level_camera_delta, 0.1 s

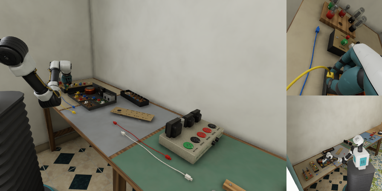R -609 424 1223, -1 100 2, -48 -2 88, 0, tips 15 36 124, 16 57 126, 7 45 63, -10 43 56, -22 42 51. Base. Camera 522, 2 35 94, 100 -5 0

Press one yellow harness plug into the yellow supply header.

R516495497495524511499t501514495i502486495m500500500r500500500l501499500 B500500500
